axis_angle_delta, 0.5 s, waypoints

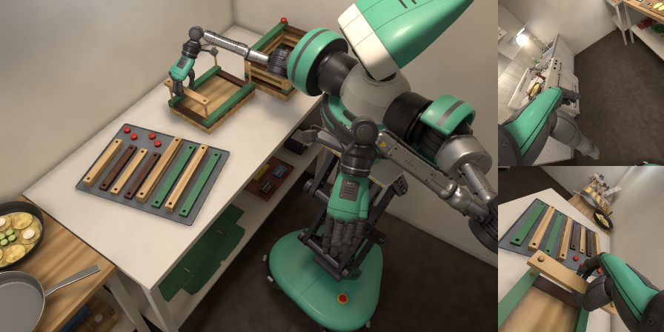R 200 -666 164, 0 0 -100, 99 15 0, 26, tips 15 25 124, 24 66 126, 6 67 125, -10 43 56, -20 37 57. L 409 198 450, 0 1 -100, -87 -50 0, 96, tips 15 12 123, 21 -106 124, 4 -106 125, -13 -107 122, -28 -104 102. Base. Camera 851 445 1244, -41 -48 -77, -74 67 -3

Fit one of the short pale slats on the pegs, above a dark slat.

right position: 0.0 0.0 -7.7; rotation: -0.73 -0.59 0.36 0.1; gripper: 1.1; thumb: 0.1 0.9 -0.2; index: 0.0 -0.7 -0.2; middle: 0.0 -0.3 -0.1; ring: 0.0 -0.1 0.0; little: 0.1 0.0 0.0
left position: 0.0 0.0 0.0
base: 0.0 0.0 0.0
